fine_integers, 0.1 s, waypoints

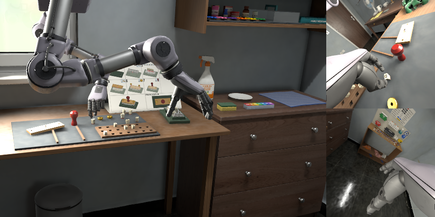R 385 -347 1072, 0 0 -100, 100 0 0, 96, tips 15 -12 123, 26 105 124, 5 106 125, -16 106 122, -40 102 103. L 83 295 857, 0 0 -100, 27 96 0, 13, tips 15 -27 125, 22 -66 126, 5 -43 74, -11 -40 66, -27 -38 59. Base. Camera 127 -1410 1413, 16 94 -29, 99 -15 6
38467,-34723,107183,-22210,-22216,-1,9600,1501,-1206,12306,2592,10543,12444,500,10633,12532,-1610,10618,12174,-3972,10202,10318,8347,29532,85724,-4217,-31118,-6,1292,1492,-2696,12459,2219,-6642,12570,500,-4334,7430,-1131,-4016,6593,-2710,-3788,5929,0,0,0

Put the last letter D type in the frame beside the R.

38457,-34787,107200,-22212,-22218,7,9600,1499,-1201,12307,2592,10539,12445,500,10631,12533,-1610,10615,12175,-3972,10200,10320,8225,29087,83469,-4276,-31141,67,1240,1486,-2707,12459,2173,-6552,12566,500,-4335,7441,-1151,-4014,6603,-2740,-3778,5891,40,-25,3
